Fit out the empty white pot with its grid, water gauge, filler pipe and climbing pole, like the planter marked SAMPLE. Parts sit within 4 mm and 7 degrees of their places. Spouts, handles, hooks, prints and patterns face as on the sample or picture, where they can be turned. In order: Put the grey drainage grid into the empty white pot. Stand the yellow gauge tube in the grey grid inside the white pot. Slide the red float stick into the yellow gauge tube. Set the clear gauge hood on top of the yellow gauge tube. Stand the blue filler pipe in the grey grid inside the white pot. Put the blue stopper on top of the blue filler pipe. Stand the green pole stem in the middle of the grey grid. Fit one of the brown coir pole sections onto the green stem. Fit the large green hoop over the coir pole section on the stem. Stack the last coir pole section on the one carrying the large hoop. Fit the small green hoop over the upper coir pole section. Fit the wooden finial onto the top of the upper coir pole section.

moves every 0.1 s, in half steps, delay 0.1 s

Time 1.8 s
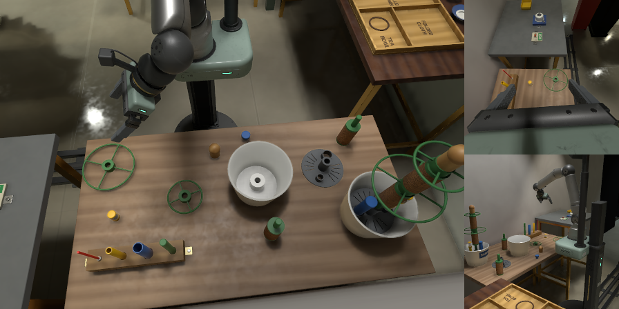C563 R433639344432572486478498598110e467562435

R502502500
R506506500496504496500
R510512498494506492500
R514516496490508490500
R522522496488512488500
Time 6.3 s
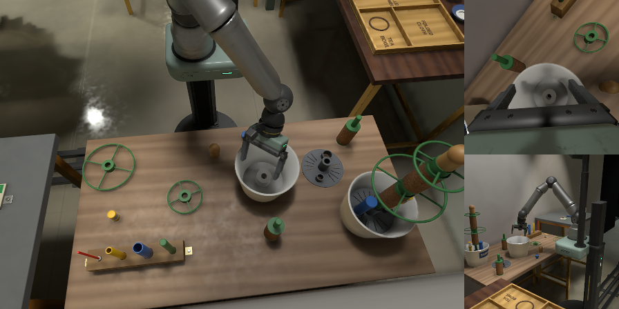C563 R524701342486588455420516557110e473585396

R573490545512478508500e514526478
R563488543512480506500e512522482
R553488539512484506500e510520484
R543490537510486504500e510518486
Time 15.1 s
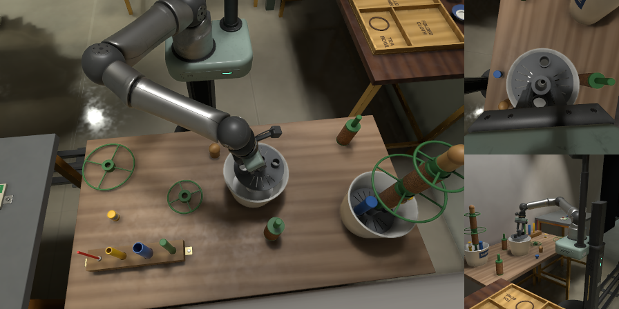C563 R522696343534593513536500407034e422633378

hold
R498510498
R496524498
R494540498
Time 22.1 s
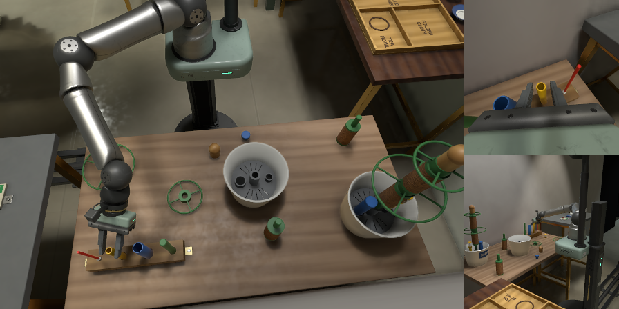C563 R417711277485563423402500519035e390649401

hold
R500500500500500500465
hold
hold
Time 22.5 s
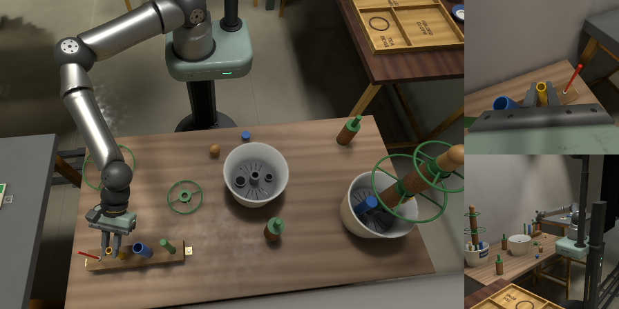C563 R417711277485563423402500519018e390649401

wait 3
R500486500e498500502
R500468500
R500452502
R504444504
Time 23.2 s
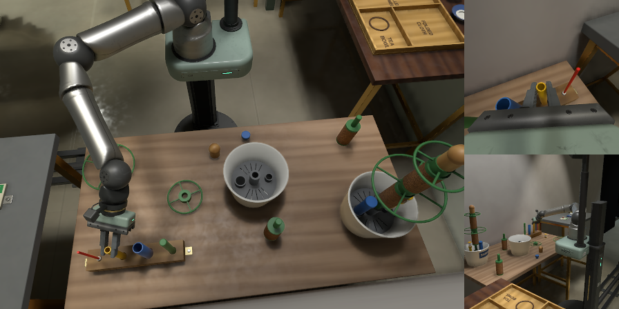C563 R417708277485563423402500519018e390648401

R518448518500496500500
R535460537500490500500
R553460555500486500500
R567456565500482500500e481466538
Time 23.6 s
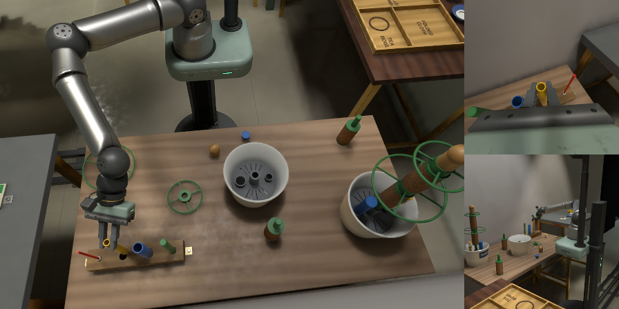C563 R421697281488562423401500516018e388639405

R573456567500482500500e485468534
R577456565500482500500e491460530
R581456561502480500500e496460524
R583458561502478500500
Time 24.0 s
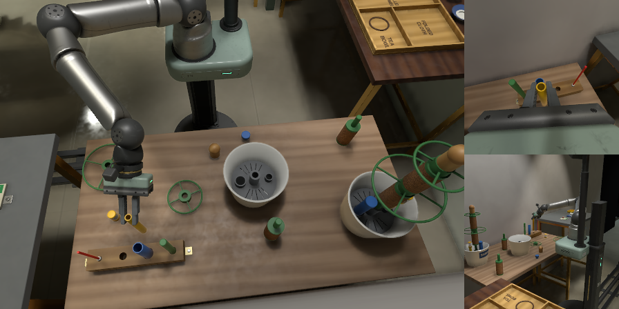C563 R437687296498562422400500503018e385631412

R585460557500478498500
R587460555500478498500
R591462552500478500500e512468502
R593464550500478500500e516472494
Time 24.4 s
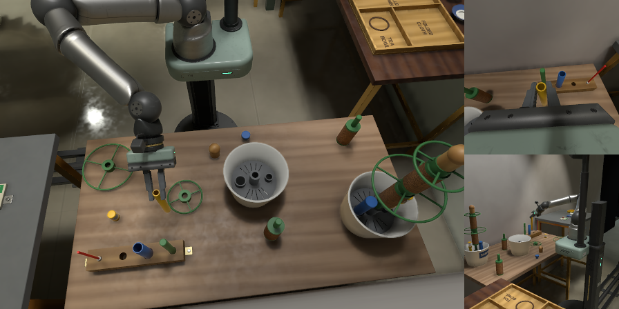C563 R456678309511562423401500486018e386623416

R595466546500478500500e520472488
R599468544502478500500e524474480
R601470540502478500500
R601474538500476500500
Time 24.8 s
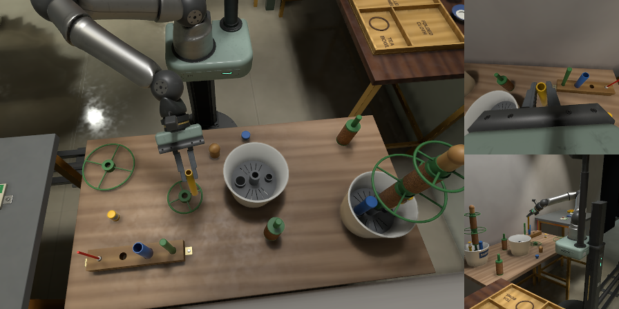C563 R478670320523563426405500470018e390616413

R603480538500476498500e533486467
R605484536500476498500e537494459
R605490536500476500500e543494455
R605496538500478500500e549496451
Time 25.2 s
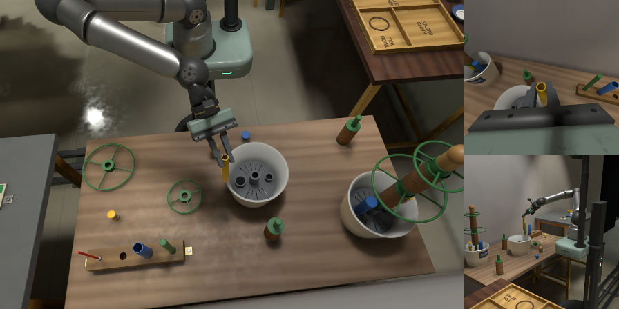C563 R501665328537563431412500453018e398612406

R605506540500478500500e551502449
R601516540500478500500e553508449
R589528542500480498500e547518451
R571536537500484500500e541526455
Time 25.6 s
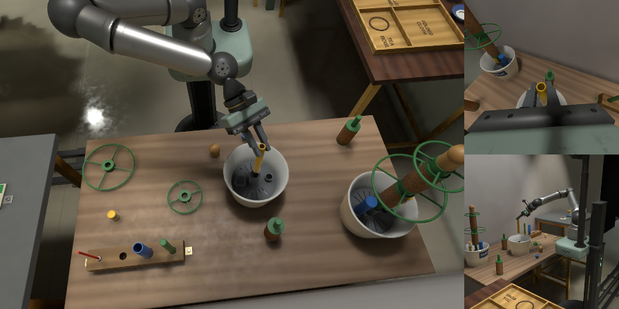C563 R521666336547563438420500440018e410613394

R544536525500490500500e525524468
R520530514e514522480
R506516506
hold
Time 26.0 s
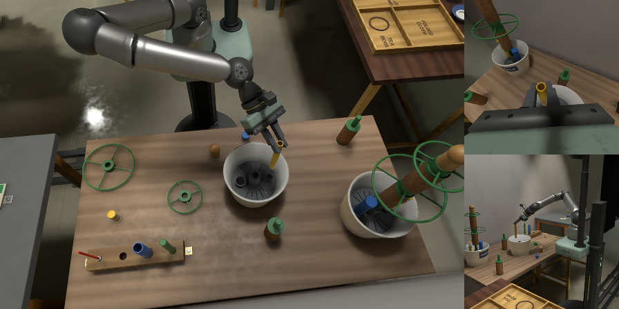C563 R535673343553563443426500432018e416618387

hold
hold
hold
R498512500
R498528500
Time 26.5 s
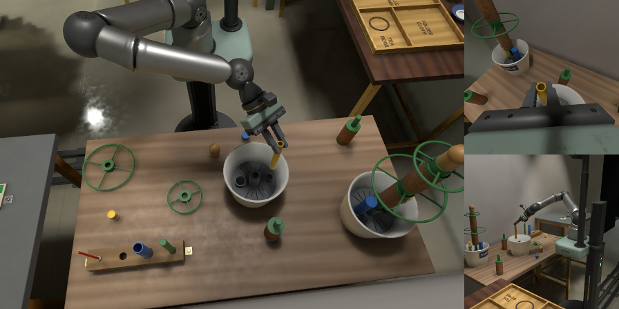C563 R535675343553563443426500432018e416618386

R498548500
R498562500
R500564500
R500558500e498552484
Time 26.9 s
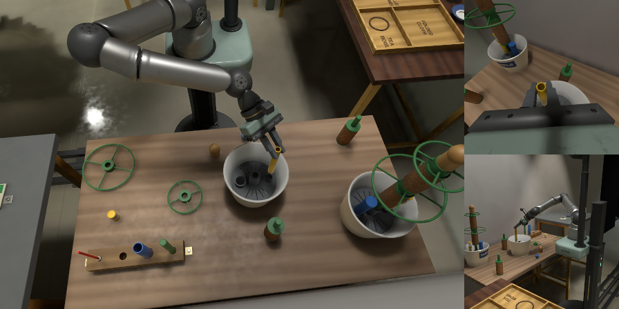C563 R535683343553563443426500432018e416626383

R500542502e500546488
R500528502e502528492
R500522500
R500524500
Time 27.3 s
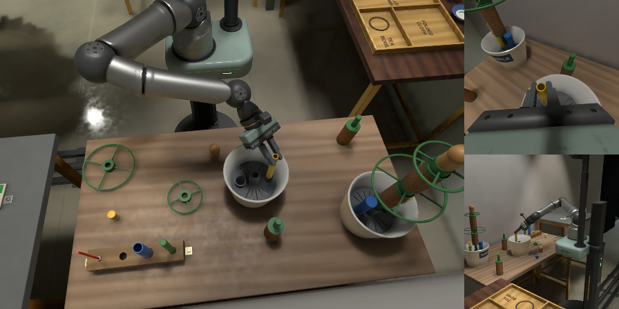C563 R535694343553562443426500432018e416635381

R500526500
R500528500
R500530500
R500534500
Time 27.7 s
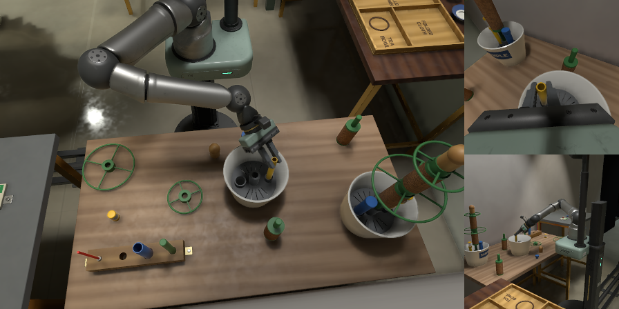C563 R535700343553563443426500432018e417639380

R500540500
R500542500
R500532500
R500520500
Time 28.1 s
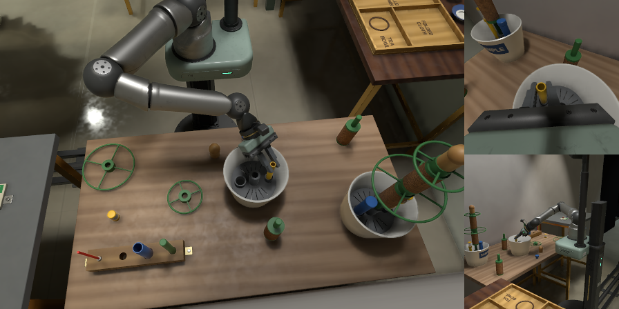C563 R535709343553563443426500432018e417647378

hold
R500502500
hold
hold
R500500500500500500515
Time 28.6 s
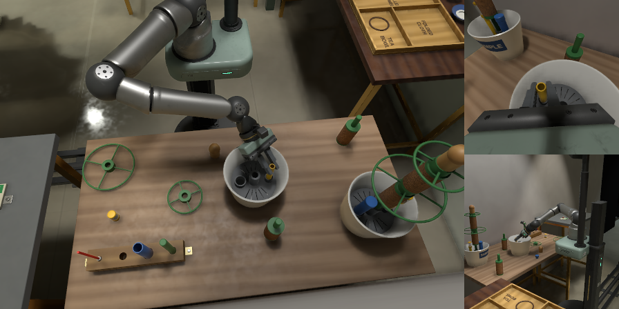C563 R535711343553563443426500432018e417649378

hold
hold
hold
R498494502
R494484508
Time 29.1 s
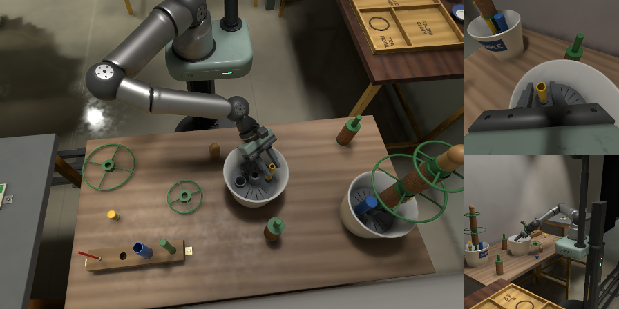C563 R535711343553563443426500432033e417649378

R482470514e480480514
R470454517500502500500
R450448509500508500500
R426456491500516500500
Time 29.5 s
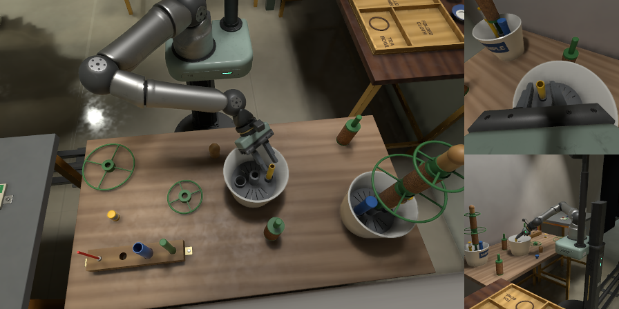C563 R531705346553562442426500433033e413644381

R410464472498520500500
R407474462498524500500e439480553
R405482456498526500500e445492551
R405484452498526500500
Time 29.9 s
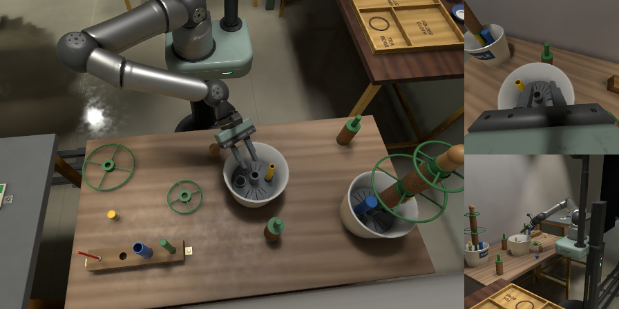C563 R512696341543562434417499444033e401636392

R405484450498526500500
R405486450496526500500
R405488450496526500500
R405488450498526500500e471498538
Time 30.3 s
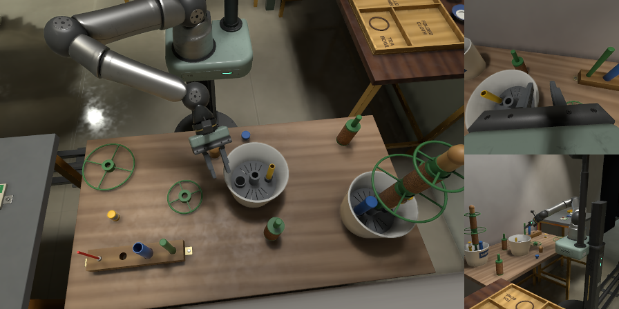C563 R491693330530560426407499462033e391633403

R405490450498526500500
R405492450498526500500
R407492450498526500500
R407494450498526500500e486504520
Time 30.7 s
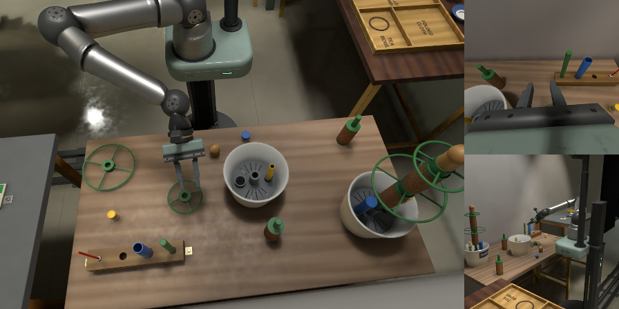C563 R470691319514559421402499481033e386632410

R405496450498526500500
R405496450498526500500
R405498450498526500500
R405500450496524500500e496514502
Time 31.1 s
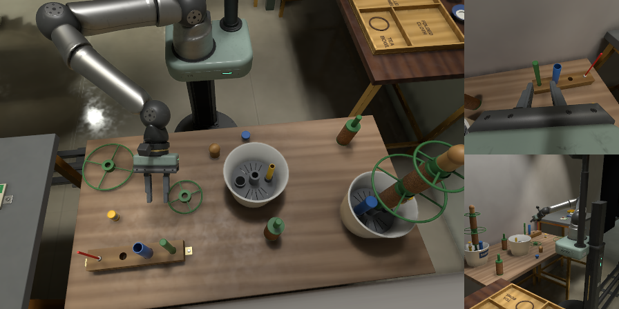C563 R448690308499558419400499501033e384633414

R407502448496524500500e498520496
R407504450498526500500e502518490
R409506450498526500500
R409510450498526500500
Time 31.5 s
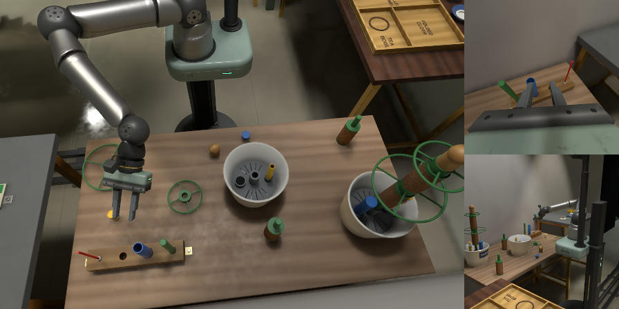C563 R427690296483557419402499520033e383636413

R413512451498524500500
R425510455498520502500
R441510467498516502500
R462510477498510500500
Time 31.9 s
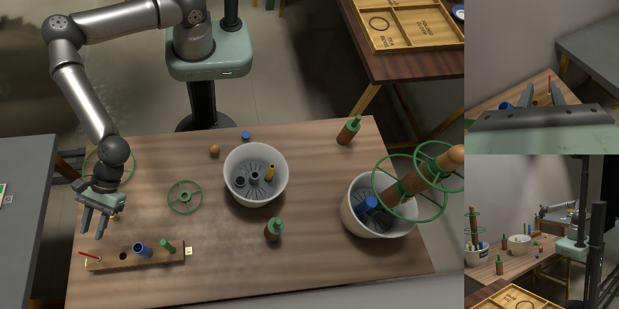C563 R410692287470556423407500536033e385639409

R480506488498506500500
hold
hold
hold
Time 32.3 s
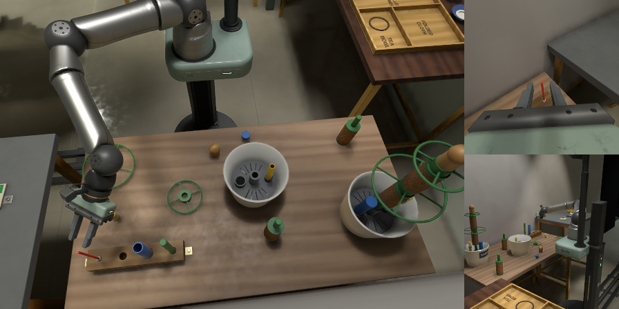C563 R402694282464555424410500543033e386641407

hold
R498508492e500512498
R494518484500500500495e504520490
R488530476e508526484
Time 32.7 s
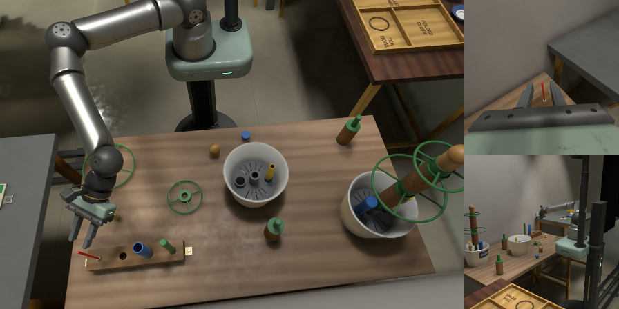C563 R402695281464555424410500543032e387642406

R486538472500500500493
R488534476
R494524484
R496510494
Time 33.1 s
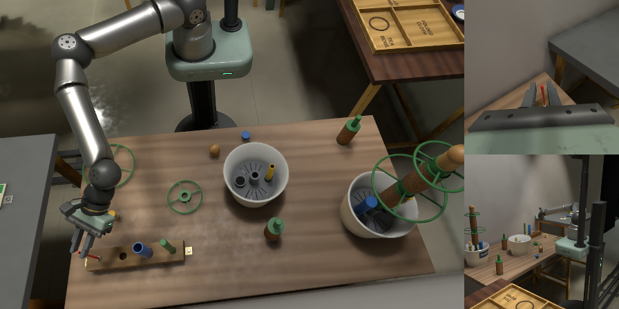C563 R400702276464555424410500543021e389647403

hold
hold
R500500500500500500479
hold
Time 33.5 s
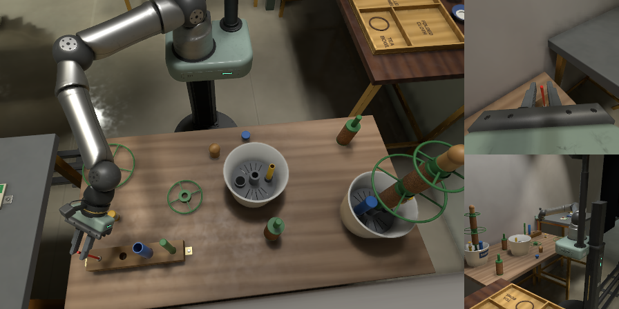C563 R399703275464555424410500543021e389648402

hold
hold
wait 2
R500486500
R500468500
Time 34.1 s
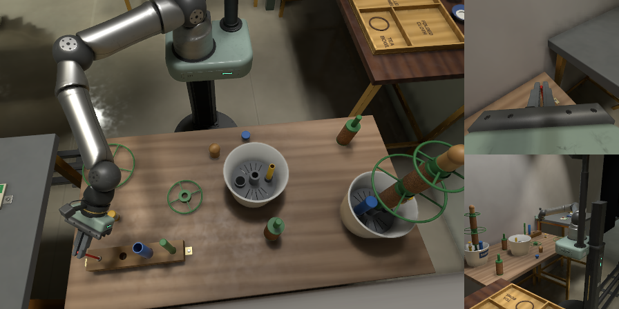C563 R399703275464555424410500543005e389648402

R500452500
R504444502500498500500
R526454512500494500500
R550466525500488500500e492476516
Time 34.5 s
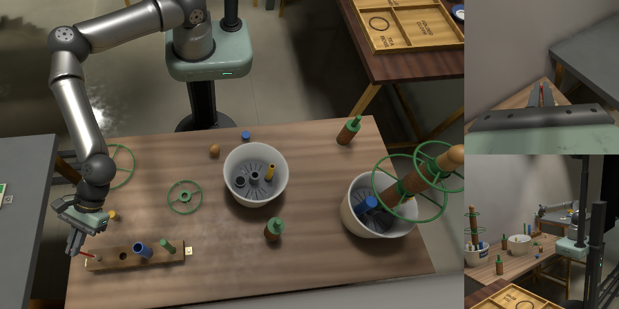C563 R400692276465555424409500542005e389642403

R571468533500484500500e490478520
R587466541502480500500e490474522
R595466546500478500500e494468520
R597468546500476500500e496466518
